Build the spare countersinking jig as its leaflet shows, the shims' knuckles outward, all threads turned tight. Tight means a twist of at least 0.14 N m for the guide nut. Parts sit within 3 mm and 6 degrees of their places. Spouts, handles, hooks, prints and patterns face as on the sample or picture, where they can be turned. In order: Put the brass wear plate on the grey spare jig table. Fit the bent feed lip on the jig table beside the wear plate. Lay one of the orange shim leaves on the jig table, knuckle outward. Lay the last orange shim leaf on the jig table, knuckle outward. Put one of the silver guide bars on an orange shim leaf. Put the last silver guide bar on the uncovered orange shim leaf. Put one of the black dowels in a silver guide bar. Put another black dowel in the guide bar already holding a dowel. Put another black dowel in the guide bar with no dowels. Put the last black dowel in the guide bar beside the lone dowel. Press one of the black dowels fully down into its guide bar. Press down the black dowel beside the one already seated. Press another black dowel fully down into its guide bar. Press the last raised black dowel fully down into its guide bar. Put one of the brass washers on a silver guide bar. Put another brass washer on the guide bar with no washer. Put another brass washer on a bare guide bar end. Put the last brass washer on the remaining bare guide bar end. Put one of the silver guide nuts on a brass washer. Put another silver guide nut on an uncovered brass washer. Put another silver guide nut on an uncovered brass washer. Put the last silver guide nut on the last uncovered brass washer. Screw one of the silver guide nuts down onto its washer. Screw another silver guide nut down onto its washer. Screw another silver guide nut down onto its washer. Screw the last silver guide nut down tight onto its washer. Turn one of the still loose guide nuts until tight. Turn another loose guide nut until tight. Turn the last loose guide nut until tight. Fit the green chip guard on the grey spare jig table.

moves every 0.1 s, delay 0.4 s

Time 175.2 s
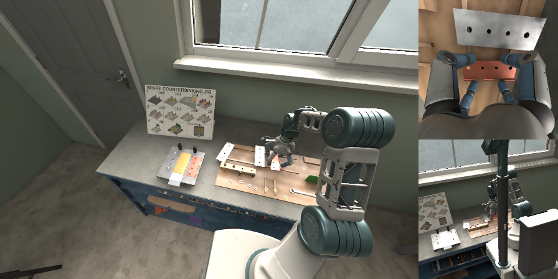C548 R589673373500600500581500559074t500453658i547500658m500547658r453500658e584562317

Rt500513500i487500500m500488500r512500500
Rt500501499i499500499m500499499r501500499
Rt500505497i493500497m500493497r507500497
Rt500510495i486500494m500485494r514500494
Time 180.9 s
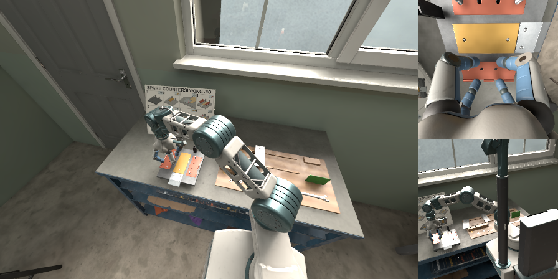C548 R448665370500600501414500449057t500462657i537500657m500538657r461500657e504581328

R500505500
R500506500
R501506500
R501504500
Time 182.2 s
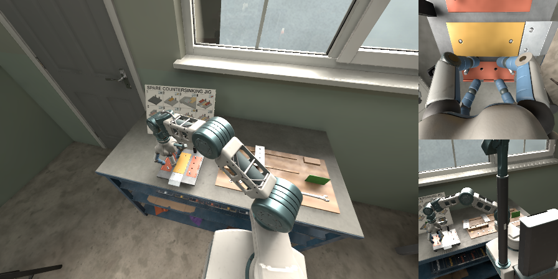C548 R448670370500600500414500448057t500462657i537500657m500538657r461500657e503582328

R500500500t500495501
Ri503500501
Rm500501500r500500501
hold
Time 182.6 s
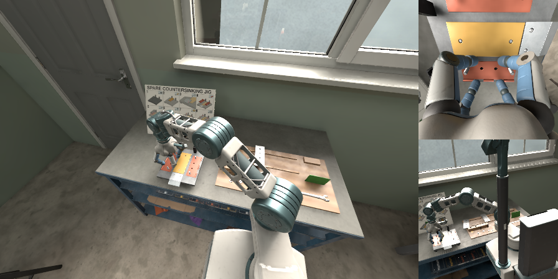C548 R448670370500600500415500448064t500458657i541500657m500541657r458500657e503582328

Ri503500500m500499500r501500500
hold
Rt500497501
Rt500495500i506500500m500502500r497500500
R502494500500501500500t500489500i511500500m500507500r493500500
R503485500t500488500i512500501e505498499
R509475502500502500500e511493498
R516467504500502500500t500501500i501500500e517484496
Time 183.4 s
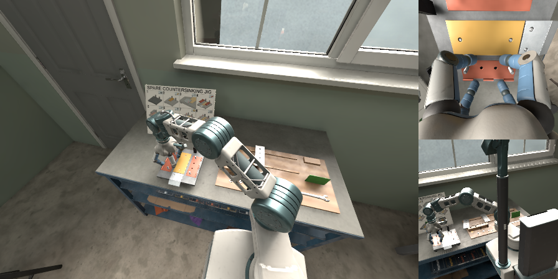C548 R448670370500600501415500448070t500456658i544500657m500545657r456500657e503582328

R530467506500503500500i497500500
R543473509500505500500
R552482511499506500500
R554490512499505500500t500501500
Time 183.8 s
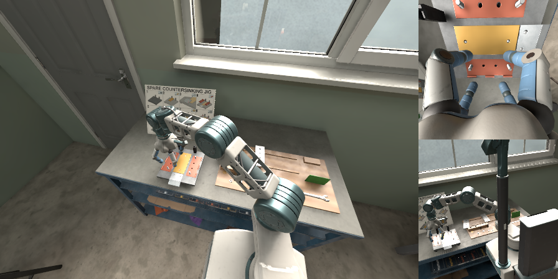C548 R452660371500600501413500450087t500445658i555500658m500551657r449500657e507578327

R555496512499505499500
R556499512499506499500
R556502512500506500500
R556503512500506500500
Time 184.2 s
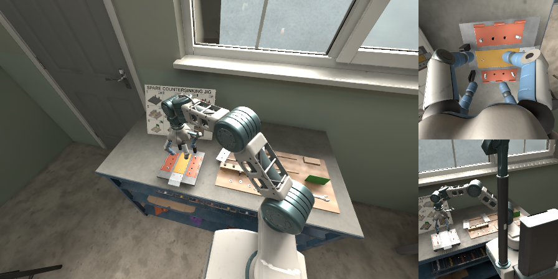C548 R469652375499600501410500456084t500448658i552500658m500551657r449500657e518572326

R556503512500506500500
R555503512500505499500
R551505511499504499500
R545507510499504500500e525502501
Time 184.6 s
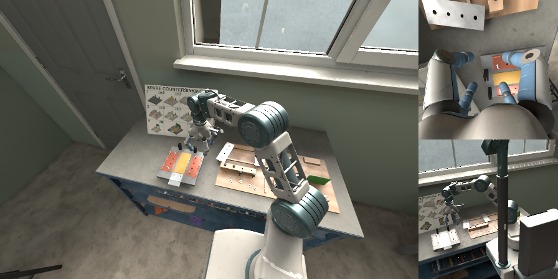C548 R493652380499600501407500463084t500448658i552500658m500551657r449500657e534567325

R533509508500503500500e518503501
R521510504e510504502
R509508502500501499500
R503504501
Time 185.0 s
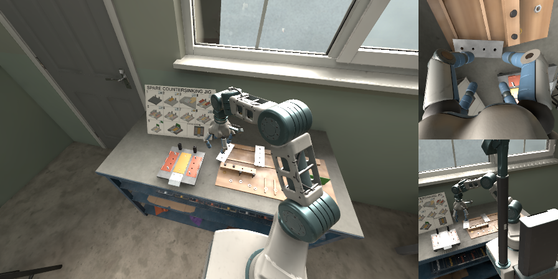C548 R515654385500600500405500470084t500448658i552500658m500551657r449500657e547565325

hold
hold
hold
R500500500
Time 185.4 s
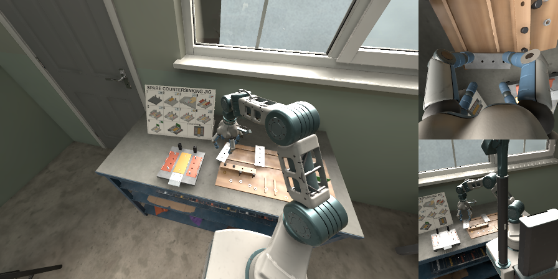C548 R523658387500600500404500473084t500448658i552500658m500551657r449500657e552566326

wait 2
R500507500
R501515500
R501520500
R501521501499500501500
R500520500
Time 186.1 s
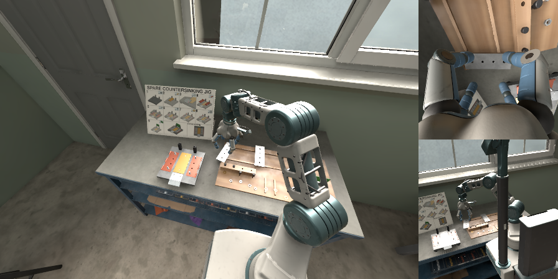C548 R523658387500600500404500473084t500448658i552500658m500551657r449500657e552566326

R500517500
R500512499
R500508500
hold
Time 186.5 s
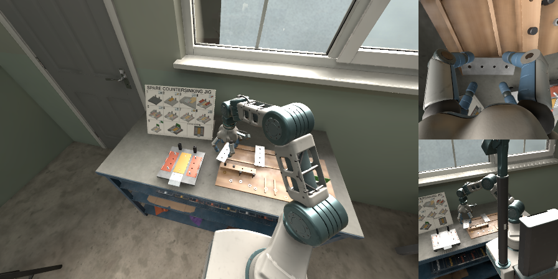C548 R523667387500600499404499473084t500448658i552500658m500551657r449500657e551570329

hold
R500500500
hold
Rt500506500i494500500m500494500r506500500
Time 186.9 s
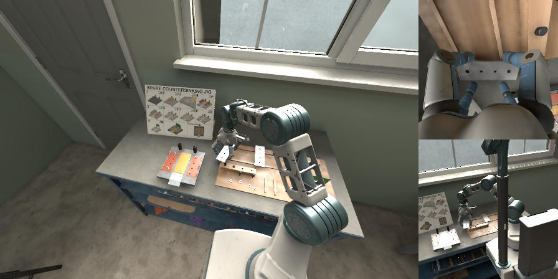C548 R523671387500600499404499473084t500448658i552500658m500551657r449500657e551571330

Rt500512500i488500500m500488500r512500500
Rt500512500i488500500
Rt500512500i487500500m500488500r512500500
Rt500498500i500500499m500489500r498500500
Rt500499500i499500500r501500500
Rt500510496i485500495m500486495r515500495
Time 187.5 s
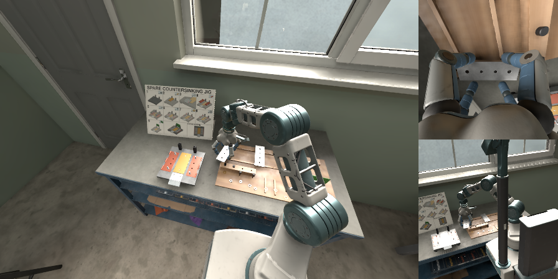C548 R523671387500600499404499473074t500453658i547500658m500547657r453500657e551571330

Rt500522492i469500488m500473488r531500488
Rt500529488i458500480m500463480r539500481
hold
hold
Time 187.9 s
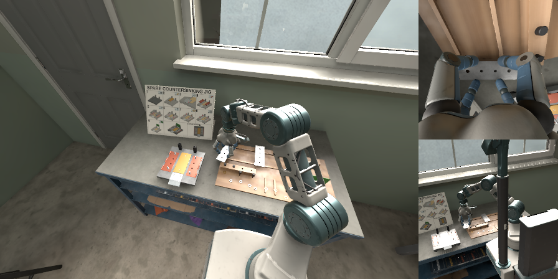C548 R523671387499600499404499473060t500458658i541500658m500537658r459500658e551571330

R500494500
R500485500
R499472499501499500500
R497461498501498500500
R491454495500497500500
R486451493500497500500
